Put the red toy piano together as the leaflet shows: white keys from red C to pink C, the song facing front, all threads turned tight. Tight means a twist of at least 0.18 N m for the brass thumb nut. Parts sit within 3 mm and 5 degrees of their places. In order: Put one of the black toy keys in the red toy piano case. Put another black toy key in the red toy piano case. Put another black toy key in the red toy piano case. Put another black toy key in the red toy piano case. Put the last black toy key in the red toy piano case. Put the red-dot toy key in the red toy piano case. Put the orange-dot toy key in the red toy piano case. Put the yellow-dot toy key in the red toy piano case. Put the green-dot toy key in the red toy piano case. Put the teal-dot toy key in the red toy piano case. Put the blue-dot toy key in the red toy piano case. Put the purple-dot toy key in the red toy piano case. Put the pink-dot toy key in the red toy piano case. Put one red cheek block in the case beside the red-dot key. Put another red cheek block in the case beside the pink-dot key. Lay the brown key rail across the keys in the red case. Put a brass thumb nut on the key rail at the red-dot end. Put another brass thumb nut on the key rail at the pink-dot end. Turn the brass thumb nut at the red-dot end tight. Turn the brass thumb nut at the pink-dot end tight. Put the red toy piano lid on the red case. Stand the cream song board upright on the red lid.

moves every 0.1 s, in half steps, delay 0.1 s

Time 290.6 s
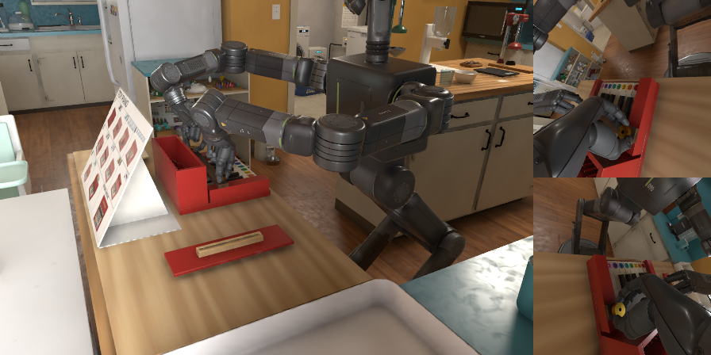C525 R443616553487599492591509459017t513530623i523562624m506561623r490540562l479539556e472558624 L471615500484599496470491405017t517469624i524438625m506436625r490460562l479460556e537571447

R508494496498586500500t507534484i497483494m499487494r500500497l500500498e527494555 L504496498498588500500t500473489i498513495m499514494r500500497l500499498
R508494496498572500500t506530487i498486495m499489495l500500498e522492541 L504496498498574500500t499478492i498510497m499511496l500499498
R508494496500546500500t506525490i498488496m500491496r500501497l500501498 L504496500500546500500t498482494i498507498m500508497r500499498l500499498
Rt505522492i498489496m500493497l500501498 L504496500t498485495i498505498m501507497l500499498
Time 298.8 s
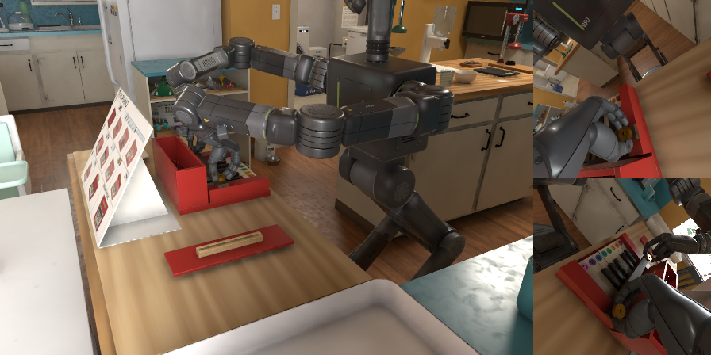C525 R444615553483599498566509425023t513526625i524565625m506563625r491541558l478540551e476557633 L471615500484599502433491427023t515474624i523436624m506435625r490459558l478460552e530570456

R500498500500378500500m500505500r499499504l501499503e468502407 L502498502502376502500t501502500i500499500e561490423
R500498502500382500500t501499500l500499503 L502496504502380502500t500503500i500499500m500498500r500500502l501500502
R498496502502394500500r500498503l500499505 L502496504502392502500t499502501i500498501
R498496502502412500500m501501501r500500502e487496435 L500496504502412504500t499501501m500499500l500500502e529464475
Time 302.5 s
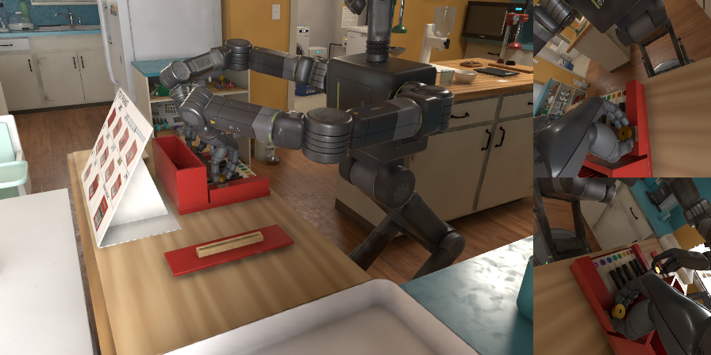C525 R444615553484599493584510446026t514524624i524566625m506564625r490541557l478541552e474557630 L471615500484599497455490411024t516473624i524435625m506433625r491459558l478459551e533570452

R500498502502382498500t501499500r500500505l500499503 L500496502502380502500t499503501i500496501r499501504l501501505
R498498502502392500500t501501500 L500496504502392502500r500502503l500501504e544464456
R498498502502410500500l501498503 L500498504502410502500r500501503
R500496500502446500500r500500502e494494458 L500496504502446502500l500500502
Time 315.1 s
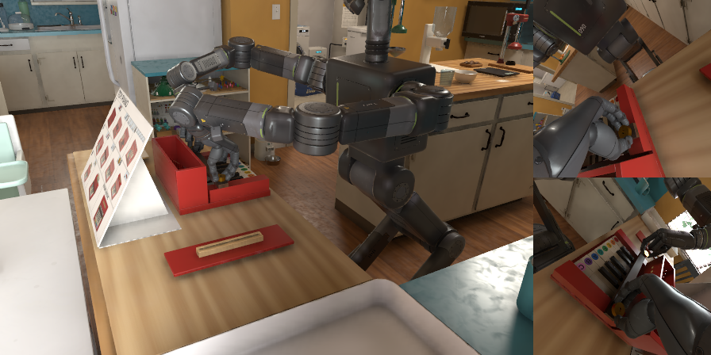C525 R443616553484599501550509414016t511530624i524562625m506561624r490540559l479540554e477556636 L471616500485599507420492441016t517469624i523438625m505438625r490460562l479460556e528568459

Rt509518495i498492498m500496498l500501498 Lt499476491i498510497m501512495r500499497l500500498
Rt508516496i498492498 Lt499480493i499507498m501509496l500500498
Rt507517495r499501499l500501499 Lt498485495i499505499m501507497r500499497l500499498
Rt504511497i499495498m500497499r500501499 Lt499490497i500503499m500505498r500500499l500500499
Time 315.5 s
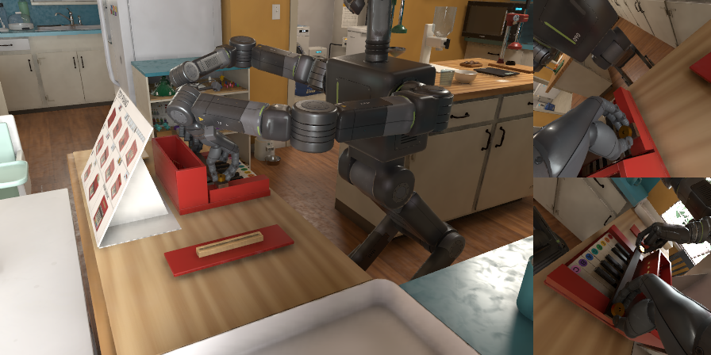C525 R443616553484599501545508411018t513529624i524563625m506562624r490541557l479541552e478555637 L471615500486599507416492446018t516470624i524438625m506437625r490460558l479460553e527568462

R510496498t501503500i500499500m500499500r500500501l500500501 L506496498498498502500t500497500i500501500m499502500r500500501l500500501
R510496498500488502500t500499500i501501500m500501500r500499501l500499501 L506496498498488502500t501500500i500499500m499500500
R508496500502458502500i500502500m500502500 L504498500498458502500t501500500i499498500m500499500r500500501
R506496502502426502500t501500499i500503500m500502500 L504498500500426502500t500500499i499497499m500498499
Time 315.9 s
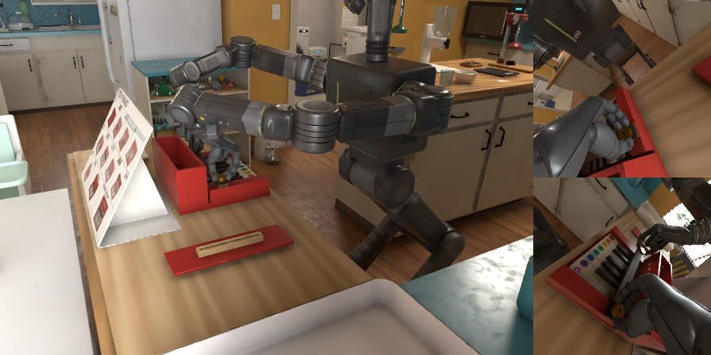C525 R444615553484599500550509414022t512526625i524563625m506563624r490541558l478541552e478556637 L471615500485599506420491441021t516473625i524437625m505436626r490460559l478460554e527568461

R502498502500398500500t501499499i500503500m500502500e467508431 L502498500500398502500t501501499i500497500m500497500e551502424
R500498500500384500500t501496499i500504500m500505500r500500502l501500501 L502498502502382502500t500504499i500494500m500494500r500500502l500500501
R498498500500378500500t501497500m500504501r500499503l501498503e466502405 L502498502502376502500t499504500i501496501l500500503e561484425
R500498502502380500500t502498500m500503501r500500505 L502498504502380502500
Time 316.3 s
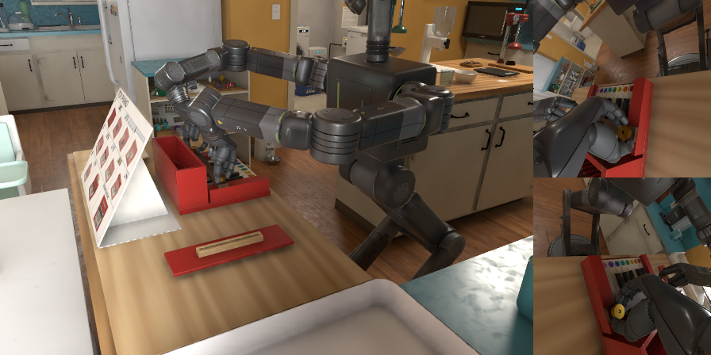C525 R444615553487599490594509466029t513523624i524568625m506567624r490540559l479540553e472557626 L471615500484599494476490403029t517475624i523432625m506432625r490460560l478460554e536568447

R500496502502392500500t501500501m500502501r500500504l500499504 L500496504502392502500r500500502l500500503
R500496502502412500500t501501500i500501500r500501503e487496435 L500496506502412502500t499499500r500500502e529460477
R498498502502448500500r500500502l500501503 L500496504502448502500m501500500r500500502
R500498500502480500500r500500502l501500502 L502496500502480502500i500499500r500500502l501500501
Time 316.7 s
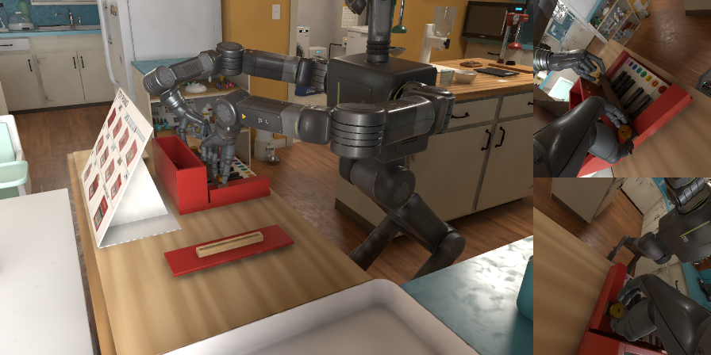C525 R444615553497599484594509533031t515523624i524569625m506570625r490540564l478539557e468558611 L471615501491599485543490410031t515477624i524431625m506430625r490460563l478460558e545562438

Rr500500502 Lr500500502
Rl500500501 Lr500500502
Rm500499500 Li500501500m500501500r500500502l500501501
Rt500504500i500496500m500495500 Lt500496500i500505500m500505500
R502496500
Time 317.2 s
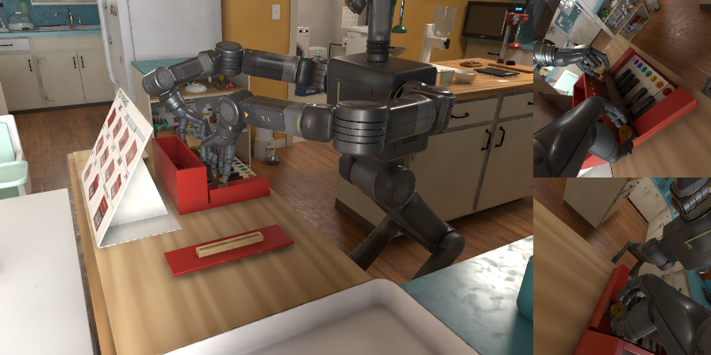C525 R444615553497599484593508537031t515523624i524570625m506570625r490540566l479539560e468557608 L471615501491599486547491412031t515476624i524430625m507430625r490460565l479460559e546561438

R502496500500516502500i500496500m500495500 L504498500500516500500t500496500i500505500m500505500
R504498500500542502500t500498500i500496500m500496500 L504498500500542500500t500497500i500504500m500501500
R506498500500568500500t500504499i500499500m500498499e508502544 L504500498500568500500t500497501i500501500
R506498500498584500500t502520494i499492497m500491496r500500498l500500498 L504498496500584500500t500493498i499505498m499506498
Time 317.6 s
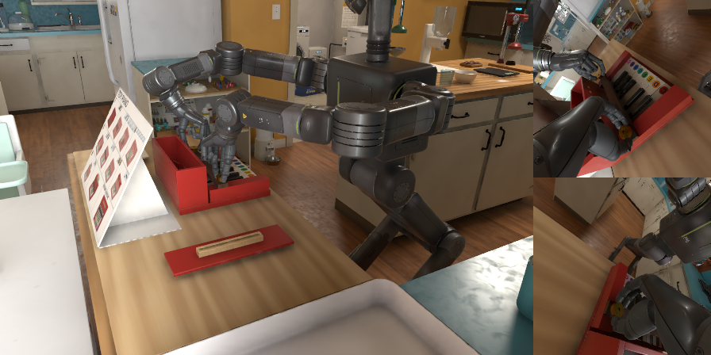C525 R444615553495599485596509525023t515526624i524565625m506563625r490540566l478539560e468557611 L471615501489599487535491407022t515472624i524435626m507434626r490460566l478461559e545563438

R504496498498592500500t504536486i498484494m499485492r500500497l501500497 L504498496500594500500t502476491i498512495m499514494r500500497l501499498e458524542
R506496500498596500500t507543479i497480492m499481490e521498571 L504498498498598500500t504465483i497520493m499520491
R508496500500596500500t508541480m499483491r500500497l501501497 L504496498498596500500t503468485i497518494m500518492r500500497l501499497
R508496500500598500500i496480492m499482491r500500497 L506496496500596500500t503468485r500500497
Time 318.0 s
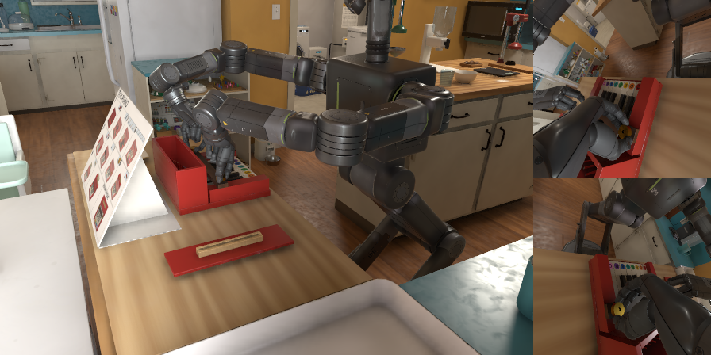C525 R443616553487599490593509464016t512530623i524562624m506560624r490540563l479539557e471557623 L471616500484599495475491404017t516469624i524437625m506436625r490460564l479460558e537568446

R508496498500590500500t510537482i496482493m499483492l500500498e527494559 L506496496500590500500t502469487m499516493r500500497l500500498
R508496496498578502500t511532486i497485495m502487494r500500497l500500498e526486547 L504496496498580500500t501473489i497514495m498514494r500500497l500500498
R508496496498554502500t510527490i498487496m503491496l500500498 L504496496498556500500t501477492i498510497m499511496r500500497l500500498
R510496498500526500500t508522493i499489497m502493497r500501497l500501498 Lt500483494i499508497m500508497l500499498
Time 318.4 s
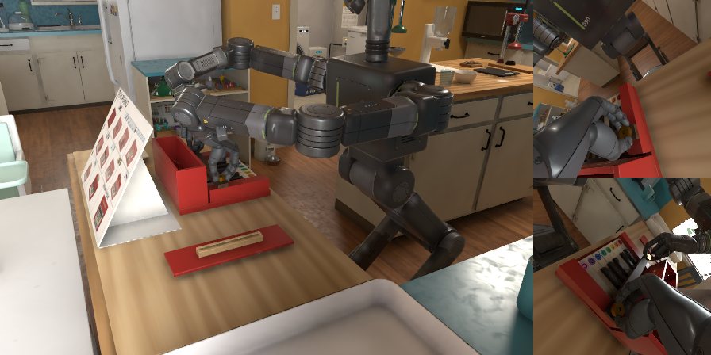C525 R443615553483599500554509417015t511531623i523563625m504559624r491540560l479540554e477556635 L471616500485599506423492436017t516470624i524438625m506438625r490460561l479460555e529568458

Rt507517495i499492498m501494498l500501498 Lt499486496i499507498m501506498r500499497l500499498
Rt507513496i499494498m501496498 L506496500498500502500t499489497i499505499m500505498l500499498
R510498500t506510498i499496499m501498499r499501499l500501499 Lt499490497l500499498
Rt506508498i499497499m500499499l500501499 Li499504499m500504498r499499499
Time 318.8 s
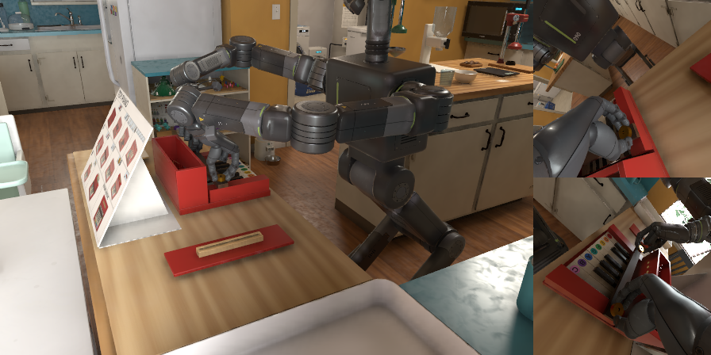C525 R443615553484599502544509411017t513529624i524563625m506560625r491541557l479541552e478555637 L471615500485599507417491445018t515471624i524438625m506437625r490459557l478459552e527568461

Rt504506499 Lt499494498i500502499m500502499
Rt501502500i500499500m500499500r501500500 Lt500498500i500501500m500501500r500500501
R510498500500488500500t500500499i500501500m500499500l500499501 L504496498500492500500t500501500i500499500m500499500r501501501l500501501
R508498502502460500500t500500499m500501500 L504496500500464500500t500501500i500499500m500499500e515500475
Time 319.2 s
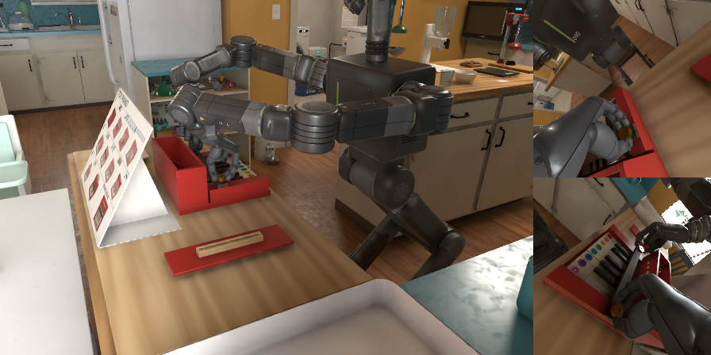C525 R443615553484599501544509411019t513527624i524563625m506561625r490542557l478542551e478555637 L471615500485599506417491445020t515472624i524438625m506436626r490459557l478458551e527568461

R506500504502428500500t501499500i500503500m500502500 L504498500500430500500t500501500i500498500m500498500
R502500502502400502500t501499500i500503500m500502499 L504498500500402502500t500502500i500497500m500498500e547502426
R500498502500384500500t501496500i500505500m500506499r499499502l501500501e464508418 L502500502502384502500t500504500i500494500m500495500r500500501l501500501
R500496500500378500500t502497500m500507500r499500504l501498503 L502498504502376502500t500503500r499501502l501501504
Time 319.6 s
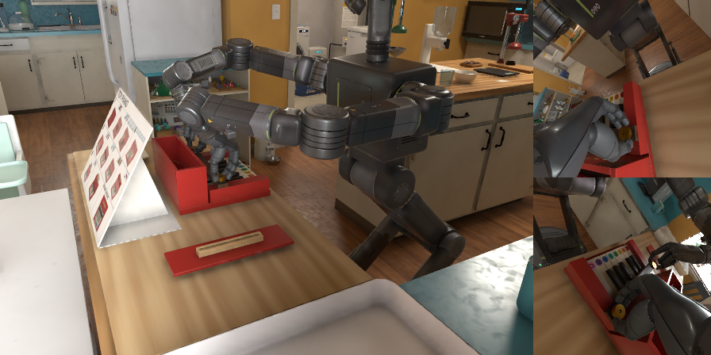C525 R444615553484599495577509437024t513525624i524565625m506563625r491542557l478541552e474557630 L471615500484599499446490417024t515474624i524435626m506434626r491459557l478459552e533568452

R500496500500382500500r499499503l501499505e474500409 L502498504502382502500r499500504l500501503e555476439
R500498502502392500500t501501500i500501500r500499506l500499504 L500496504502394502500r500500504
R498496502502408500500m501500500l500500503 L500496504502410502500m501500500r500500503l500500502
R500498502502444500500r500500504 L502496504502444502500r500500502
